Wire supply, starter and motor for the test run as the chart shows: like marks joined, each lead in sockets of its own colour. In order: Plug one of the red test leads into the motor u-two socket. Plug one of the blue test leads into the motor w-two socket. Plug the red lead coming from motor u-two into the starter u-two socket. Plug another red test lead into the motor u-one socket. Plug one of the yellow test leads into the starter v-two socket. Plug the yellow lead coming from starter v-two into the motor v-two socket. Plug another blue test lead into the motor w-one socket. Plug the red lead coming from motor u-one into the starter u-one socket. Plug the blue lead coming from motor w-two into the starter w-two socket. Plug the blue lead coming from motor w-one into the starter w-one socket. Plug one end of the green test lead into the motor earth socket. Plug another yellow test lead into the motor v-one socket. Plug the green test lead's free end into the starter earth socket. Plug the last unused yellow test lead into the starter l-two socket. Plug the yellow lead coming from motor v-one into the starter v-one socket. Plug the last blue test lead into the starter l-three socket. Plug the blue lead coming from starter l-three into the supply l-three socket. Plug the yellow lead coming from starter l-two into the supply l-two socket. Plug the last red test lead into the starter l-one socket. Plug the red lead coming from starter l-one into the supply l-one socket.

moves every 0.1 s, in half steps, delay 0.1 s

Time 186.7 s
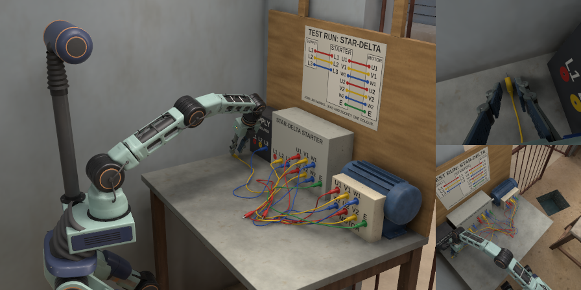C523 R518731778475588541586501550030e472656690

R500520500500500500471
R501510501
hold
hold
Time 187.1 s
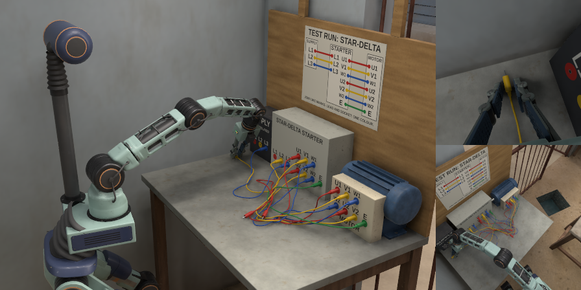C523 R518735778475588541586500551014e473657690

hold
R500500500
R499498499
R493482496
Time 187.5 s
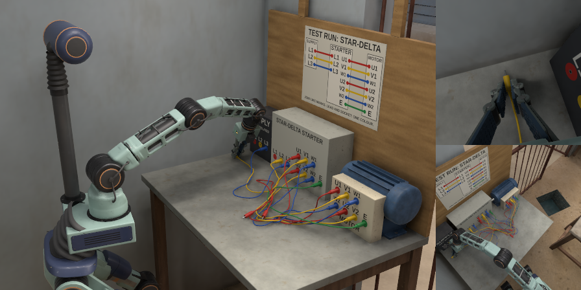C523 R518735778476588541586500550013e473657690

R489464492500504500500
R477452483496520499500
R469450475491538497500e440392470
R470452471490554496500e422390474
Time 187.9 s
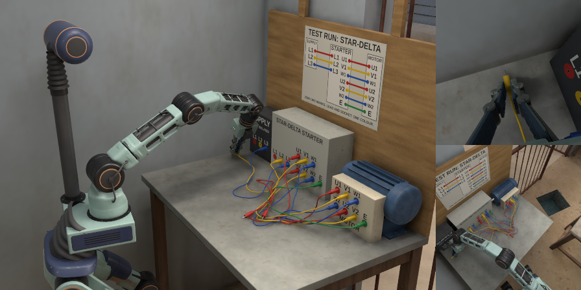C523 R514727776481588542591500541013e465642685

R478460473489564497500e419410486
R495472479490568502500e428438500
R510480487493570502500e438458512
R524490495496570501500
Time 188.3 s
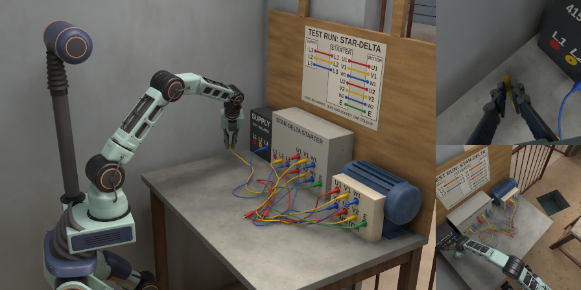C523 R511720771500591542600500500013e453628683

R533494501499574499500
R540498505503574497500
R544502509506572494500
R544508512507566493500
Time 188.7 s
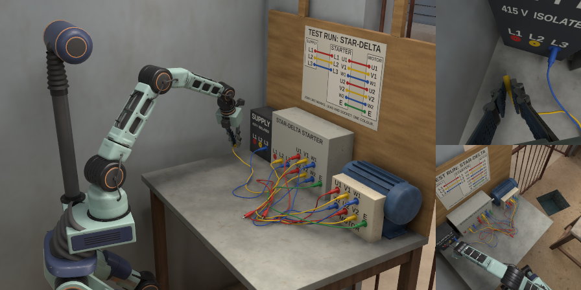C523 R519718771524591535582500442013e441626691

R540512514508560491500
R531512514506546491500
R523510511504530493500
R511506505501516496500
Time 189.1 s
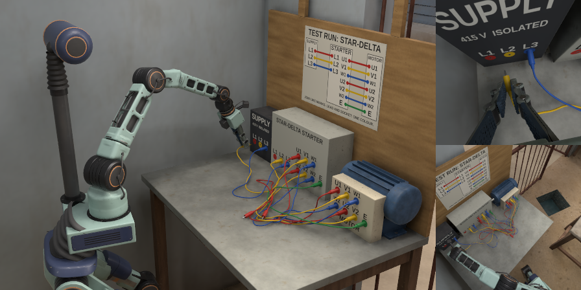C523 R527720774541587526553500415013e436630701

R504502501
hold
hold
R520502500
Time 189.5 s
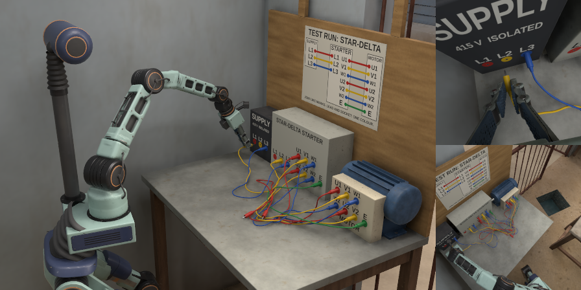C523 R528720774543587525550500413013e435631702

R535504501500502503500
R533504504
R518500507
R513498507
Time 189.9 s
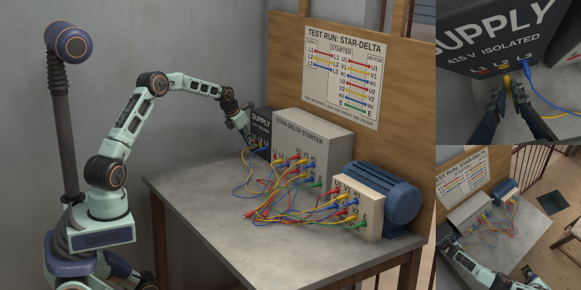C523 R533721774542587524549500413013e440634703

R516502507
R517500508
R520498511501500496500
R523498511
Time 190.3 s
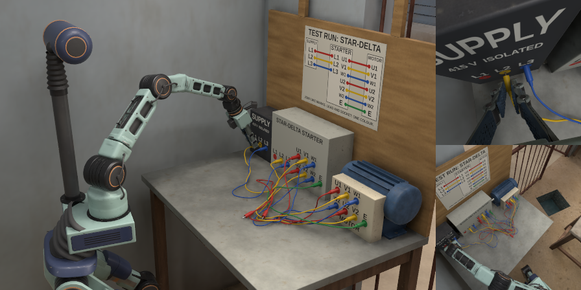C523 R536721776542588524549500413013e442637704

R523496511503500494500
R523496511
R514496505
R504498501503500497500
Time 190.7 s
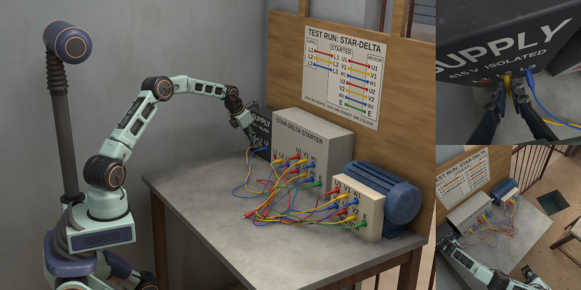C523 R537721777542587524549500413013e443639705

R497500497501500499500
R494500497
hold
hold
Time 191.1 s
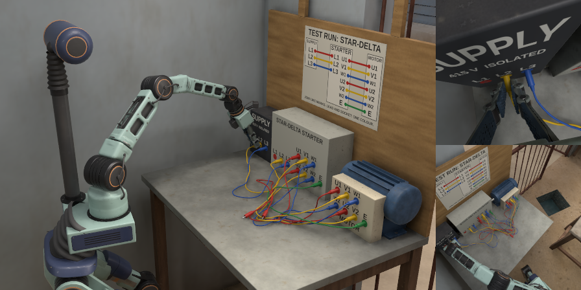C523 R537721777543587524549500413013e443638705

R499500499499500501516
R500498497
R496486490
R491470477499502501500
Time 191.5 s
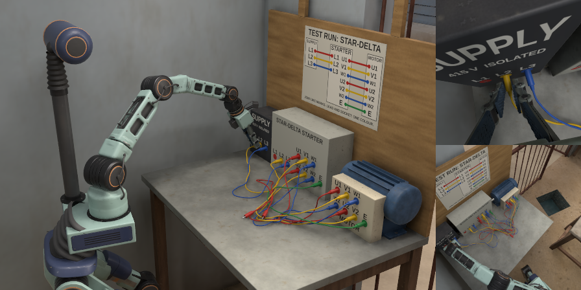C523 R537721777543587524549500413023e443638705

R489458453499514504500
R491454432497528506500
R493458418496538510500
R497464411496546513500
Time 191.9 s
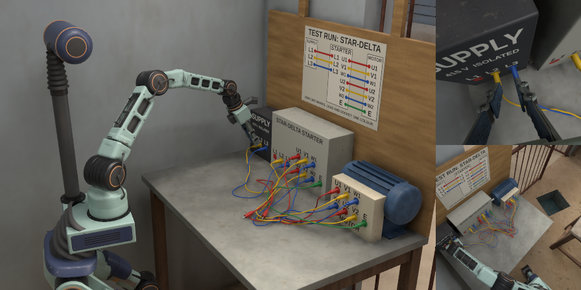C523 R535713767543588519539500408029e438631701

R501470404495552514500
R503472402496552513500
R503480402499552513500
R504484401499554513500
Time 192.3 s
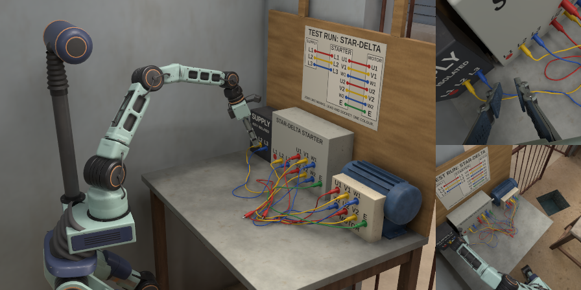C523 R535706747538592502504501400029e436627697

R504490401500554511500
R504494401500554511500
R504496401502554510500e510500493
R507500401502554507500
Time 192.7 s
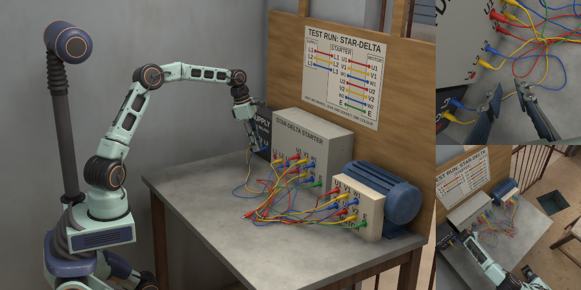C523 R535703725528595490464501407029e437625694

R506506402501554504500
R506508402501554504500
R506512400501556504500
R507516401500556503500
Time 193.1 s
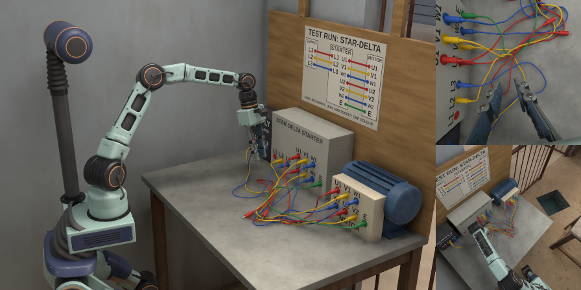C523 R536704701517597482426501433029e441625691

R506520402499556501500
R504522407497554500500
R506526405496556499500
R506530408496556499500
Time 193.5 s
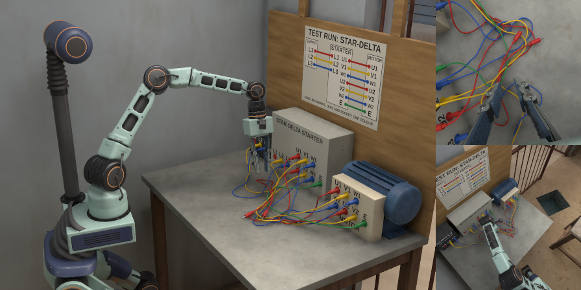C523 R538708679508597476405500469029e447628689

R506534411496558499500
R504536412494558500500
R503540422493556502500
R505540432493550502500
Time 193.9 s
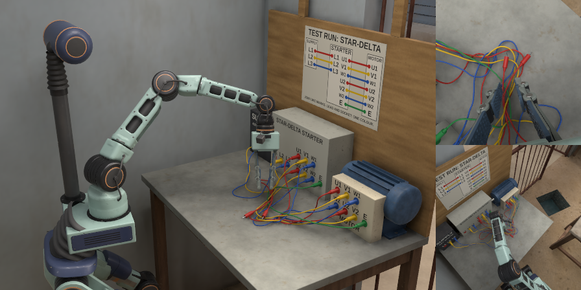C523 R538716660496596472401500513029e457635688

R504532453494540500500
R501522470497528500500
R501512487497514500500
hold
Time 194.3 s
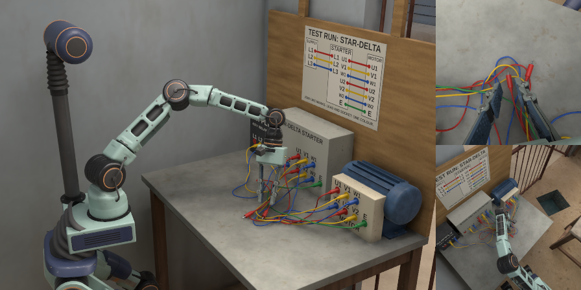C523 R539722651488595471407500538029e462640687

hold
hold
R500514503494502503495
R500530508490504504500e514536522
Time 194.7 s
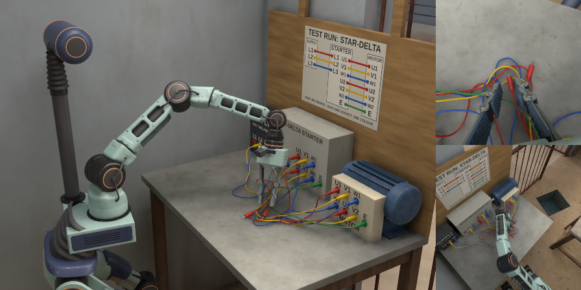C523 R539723651487595470408500540029e463641687

R502536507492502503500
R500532503
R497524500500500500500
R496516501
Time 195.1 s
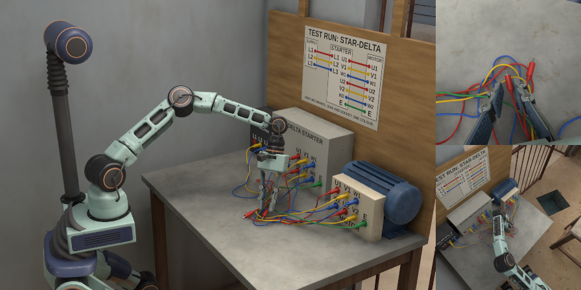C523 R539730652485593466409500541024e465647691

R497508500
hold
hold
R500498500500500500476
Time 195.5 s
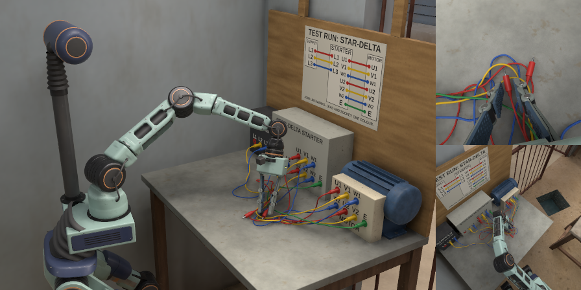C523 R539731652485593466409500541024e465647691

hold
hold
hold
hold
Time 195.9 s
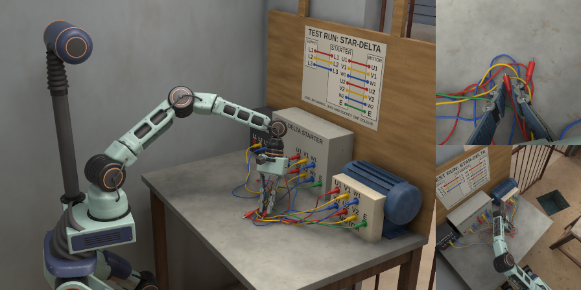C523 R538731652485593466409500541013e465647691

hold
R500486497
R497474492
R487472479
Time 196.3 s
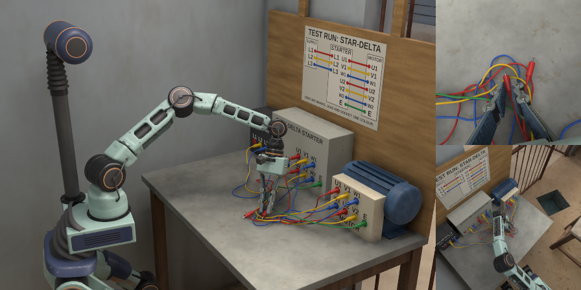C523 R539730652485593466409500541013e465646691

R475480468
R464476451
R454468438
R447460431
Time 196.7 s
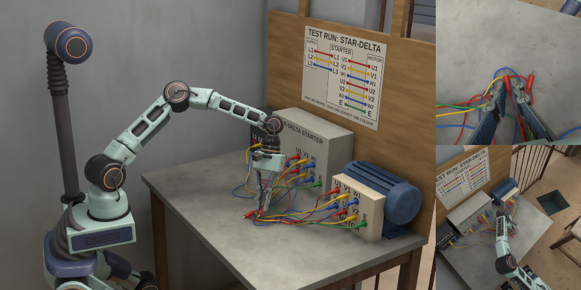C523 R532724643485593466409500541013e459637688

R442454433499498501500
R443448439500490500500
R443440450501480501500
R449432475506466500500
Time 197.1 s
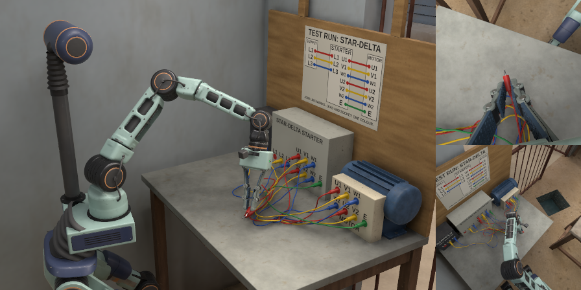C523 R520714629487593466407500536013e447624682

R459430505507452498500
R474438539507442498500
R490454568507438501500
R504466585507440504500
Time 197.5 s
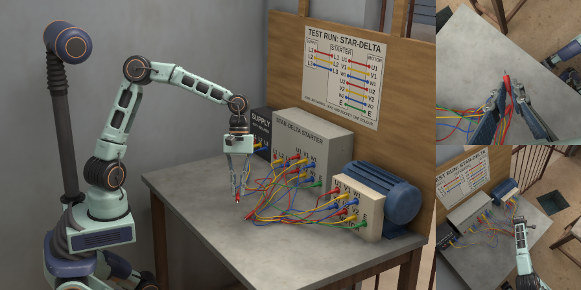C523 R512700633501595469400501499013e426610671

R511474592507442504500
R517486597506444503500
R520492600504446501500
R521498602503448500500
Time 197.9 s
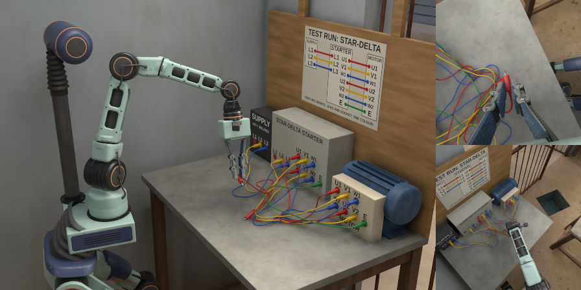C523 R515695653511596476410500456013e421608668

R521504599503450500500e500504520
R524508599500450500500
R524512599499450499500
R525514597500452497500
